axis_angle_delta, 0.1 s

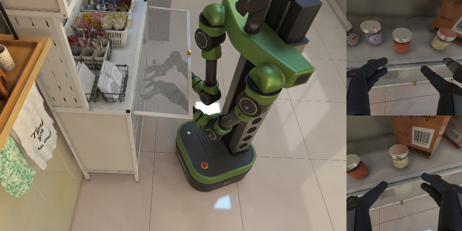R 343 -494 542, 69 -42 -59, -53 -85 0, 71, tips 0 -44 145, 12 43 147, -12 43 147. L 399 -355 541, 69 -42 -59, -52 -85 0, 70, tips 0 44 145, 12 -43 146, -12 -43 146. Camera 696 745 1798, -26 -55 -80, -93 35 6

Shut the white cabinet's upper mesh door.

right position: -0.8 0.3 -0.1; rotation: 0.41 0.86 -0.30 0.1; gripper: 7.1; thumb: 0.0 -0.1 0.0; index: 0.0 0.0 0.0; middle: 0.0 0.1 0.0
left position: -0.9 0.3 -0.1; rotation: -0.29 -0.96 -0.04 0.2; gripper: 7.0; thumb: 0.0 0.0 0.0; index: 0.0 0.0 0.0; middle: 0.0 0.0 0.0
